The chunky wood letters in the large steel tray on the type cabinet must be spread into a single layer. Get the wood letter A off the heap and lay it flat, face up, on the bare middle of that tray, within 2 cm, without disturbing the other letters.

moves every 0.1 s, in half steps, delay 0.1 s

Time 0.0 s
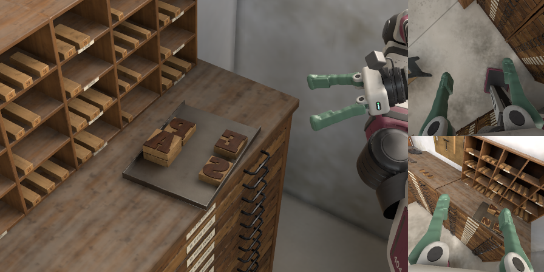C543 R549686472406532507508500600100e605684525 L569713332464590477446500584100e631671304

hold
R500494500 L500494500
R500480500e502482499 L500480500e501482502
R500464500e500464500 L500464500e500464500
R500454500e502456499 L500454500e501456502
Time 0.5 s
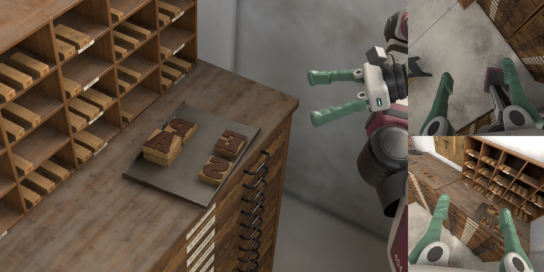C543 R549681472406532507508500600100e605681525 L569708332463590477446500584100e632667304

R500452500e508458497 L500452500e504454505
R500456500e504460499 L500456500e502458503
R502466499e497462502 L500466500e498462497
R500480500e488468504 L500480500e493472490
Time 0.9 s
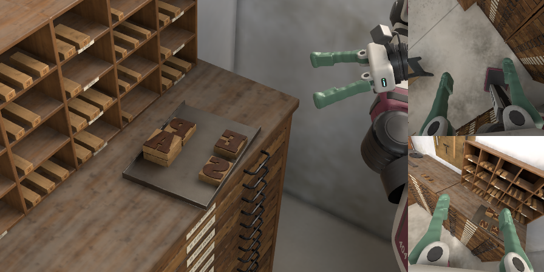C543 R550672472406532507508500600100e606671525 L569699332463590477446500584100e632658305

hold
hold
R500500500
hold
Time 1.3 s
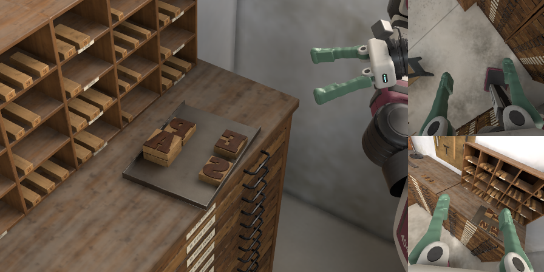C543 R549671472406532507508500600100e604669525 L569698332464590477446500584100e631656304

hold
R500498500
R494496499
R486494495499498498500
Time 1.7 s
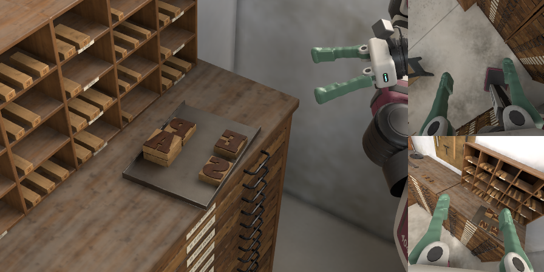C543 R549671472406532508508500600100e605669525 L569698332463590477446500584100e631656304

R477490492499496498500
R469486491497494500500
R459484490496494498500
R447484491495494496500
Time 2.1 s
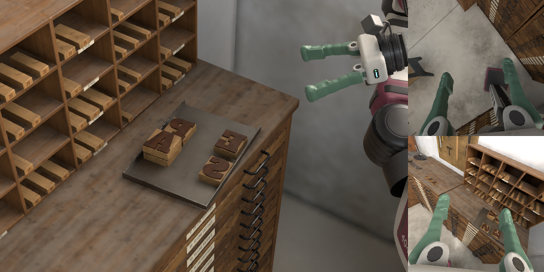C543 R542668470406534503504502600100e599666525 L569698332463590477446500584100e631656304

R437484491494494495500
R427488491492496496500
R416496497490498497500
R407504501489498495500
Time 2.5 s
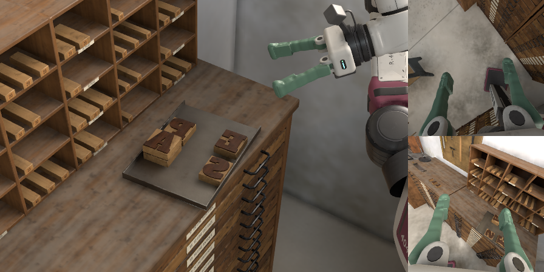C543 R523666469408538497501509600100e588664525 L569698332463590477446499584100e631656304

R397516511488500494500e441508503
R390532522490504493500e444518504
R389550531490508493500e445530505
R390568542491512491500e450542506
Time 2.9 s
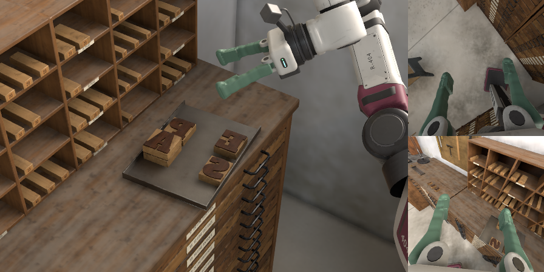C543 R502673473410544497505516599100e575669526 L569698332463590477446499584100e631656304

R397584555493514490500e456550507
R408600567496516491500e467554509
R420616577497518490500
R437628587501520487500
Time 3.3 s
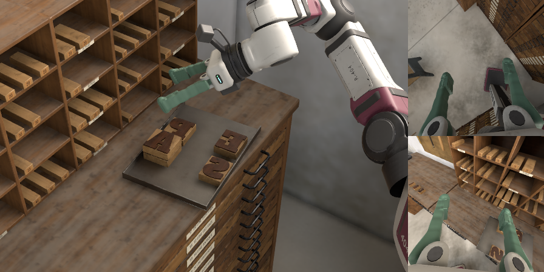C543 R481695487414551505518520596100e567681528 L569698332463590477446499584100e631657304

R455634592503520488500
R475636592505520486500
R494632591509520486500
R506624587509518486500
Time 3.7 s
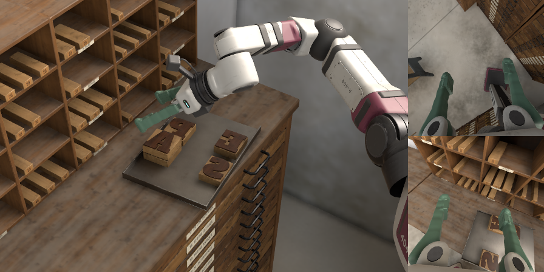C543 R474725508422559520534513593100e567695530 L569698332463590477446499584100e631657304

R519614580509516486500
R526598570509512489500
R528582559507510490500
R526564546507508490500
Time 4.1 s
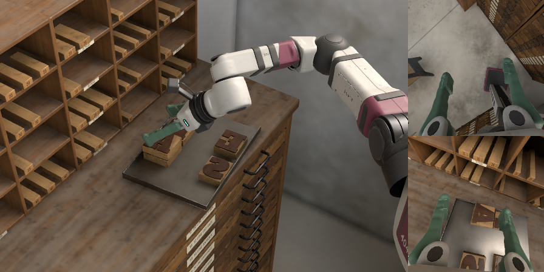C543 R479748524429564531543504590100e571703532 L569698332463590477446500584100e631657304

R521544532506506491500
R513524518
hold
hold
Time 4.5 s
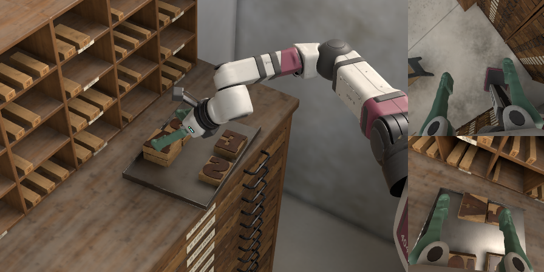C543 R482754528433566534546500589100e573706532 L569698332464590477446500584100e631656304

L500500500
R500500500
R500502500500502500488
R492510506
R483518510
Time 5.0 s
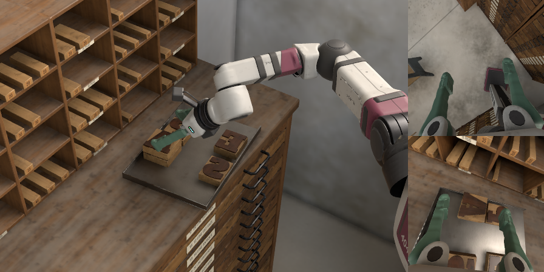C543 R481755529433566535546500589100e572708531 L569698332464590477446500584100e632656304

R478528511500502500500
R478538511
R486536508
R495526504
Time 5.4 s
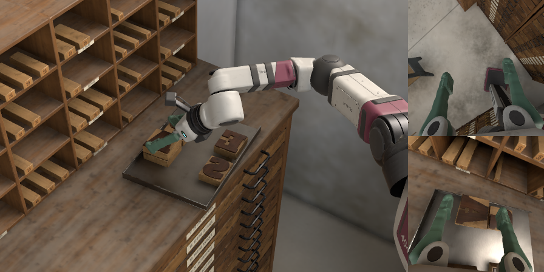C543 R477762531434566535547500588088e570718529 L569698332464590477446500584100e632656304

R500516500
R502510499
R502506499
R500502500
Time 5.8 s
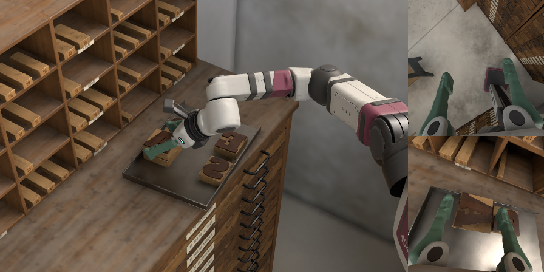C543 R477765531433566535547500588088e570720528 L569698332463590477446500584100e632656304

hold
R500500500500500500472
hold
hold
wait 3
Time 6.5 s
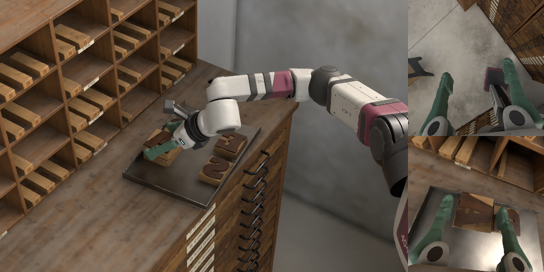C543 R477765531433566535547500588088e570720528 L569698332464590477446500584100e632656304

hold
hold
hold
hold
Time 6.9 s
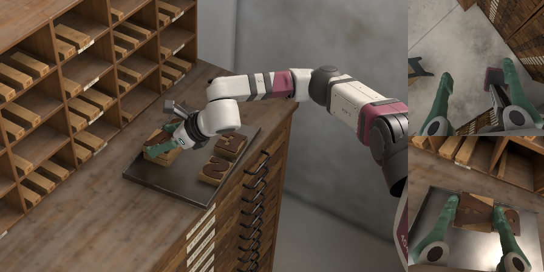C543 R477765531433566535547500588069e570720528 L569698332464590477446500584100e632656304

hold
hold
hold
R500498500500500500490
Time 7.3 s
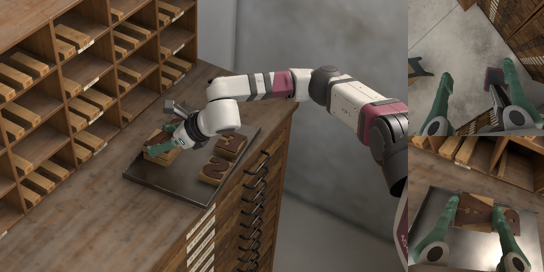C543 R477765531433566535547500588068e570720528 L569698332464590477446500584100e632656304

R500496500
R500488500
R500480500
R502476499
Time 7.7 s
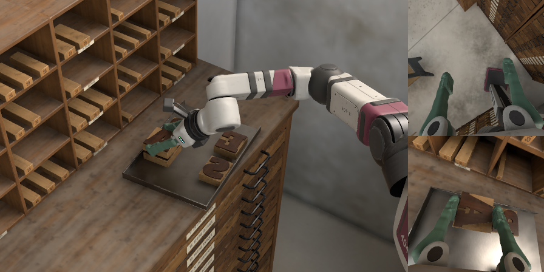C543 R476763531433566535547500588068e570718529 L569698332464590477446500584100e632656304

R502478499
hold
hold
hold
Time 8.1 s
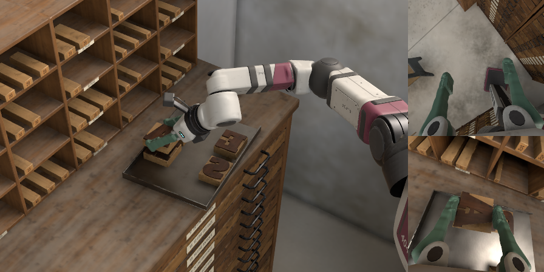C543 R477760531433566535547500588068e570716529 L569698332464590477446500584100e632656304

R519500499
R541498495
R551498493
R556498492
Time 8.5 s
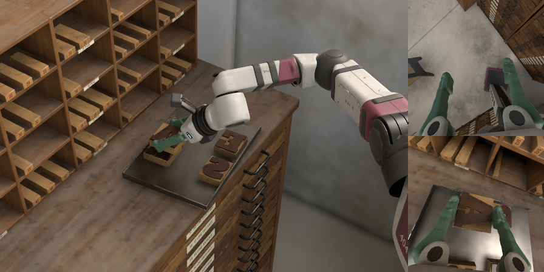C543 R485760530433565536547500588068e575709532 L569698332464590477446500584100e632656304

R553502491
R549510492
R534516495
R518520497
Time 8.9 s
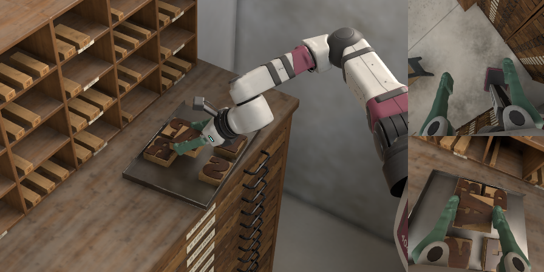C543 R494763529433565536547500588068e578698533 L569698332464590477446500584100e632656304

R509520499
R503518500
R500520500
R500522500
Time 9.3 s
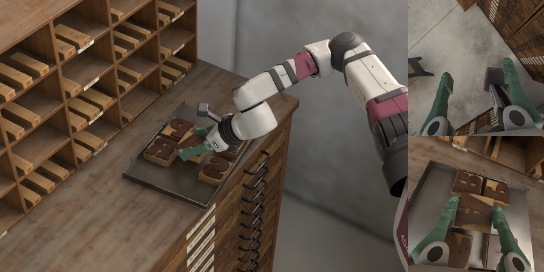C543 R495767529434566535547500588068e580704533 L569698332464590477446500584100e632656304

R500520500
R500518500
R500512500
R500506500
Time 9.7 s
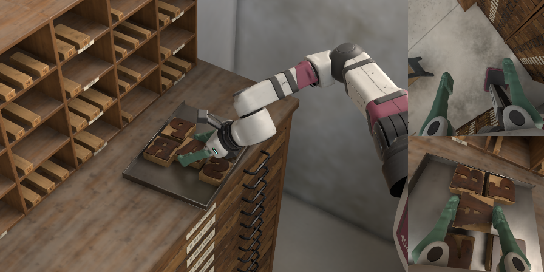C543 R495771529433566536547500588068e581710533 L569698332463590477446500584100e632656304

R502504499
hold
hold
hold
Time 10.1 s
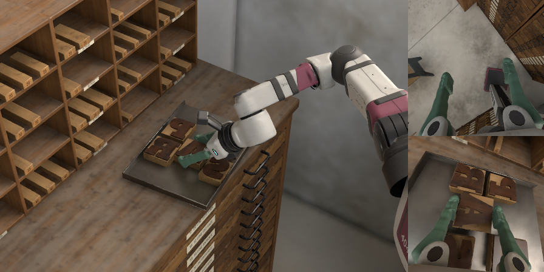C543 R495771529433566536547500588068e581710533 L569698332464590477446500584100e632656304

R500500500500500500517
hold
hold
hold
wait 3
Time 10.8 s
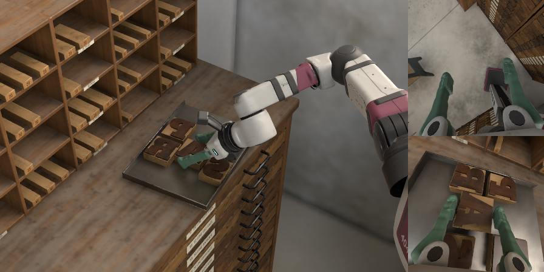C543 R495771529433566536547500588085e581710533 L569698332464590477446500584100e632656304

hold
R500496500500500500515
R500476500
R500454497
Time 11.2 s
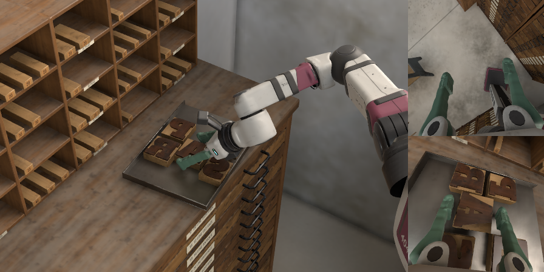C543 R495770529434566535547500588092e581707533 L569698332464590477446500584100e632656304

R501436492502502499500
R504426485504502499500
R508426477508504497500
R511430470510508493500
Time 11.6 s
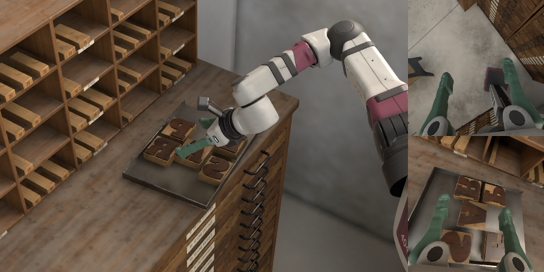C543 R496756527434565538548498588100e575686531 L569698332464590477446500584100e632656304

R515438469508508494500
R520450473508506497500
R514472485506504498500
R505492496502502499500
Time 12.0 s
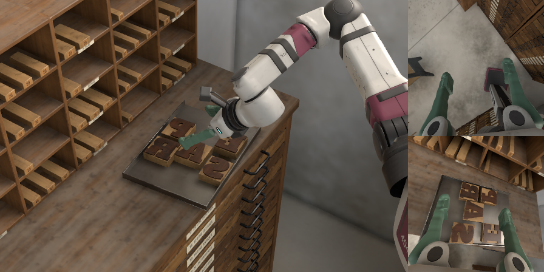C543 R499743520439565545553490585100e572676528 L569698332464590477446500584100e632656304

hold
hold
R498500501
hold
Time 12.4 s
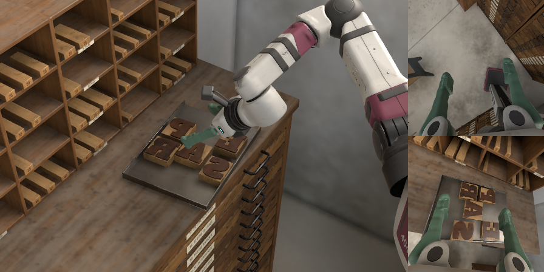C543 R500743520440565546553490584100e572676528 L569698332464590477446500584100e632656304

hold
hold
hold
hold
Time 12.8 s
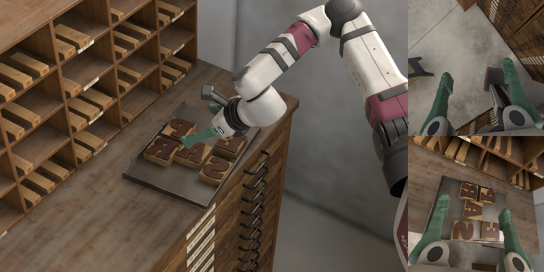C543 R500743520440565546553490584100e572676528 L569698332463590477446500584100e632656304

hold
hold
hold
hold
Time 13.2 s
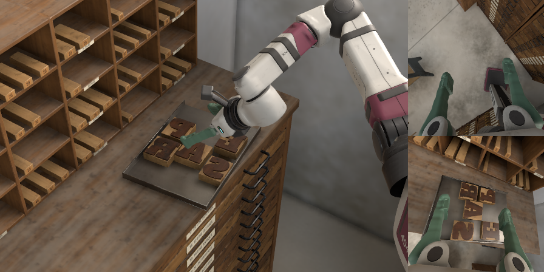C543 R500743520439565546553490584100e572676528 L569698332464590477446500584100e632656304

hold
hold
hold
hold
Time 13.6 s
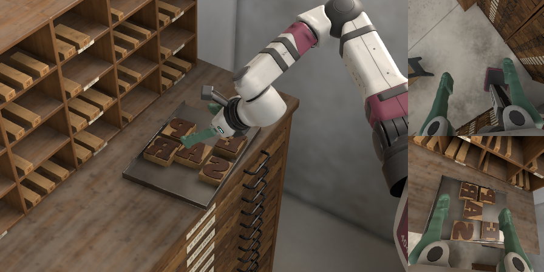C543 R500743520439565546553490584100e572676528 L569698332463590477446500584100e632656304

done
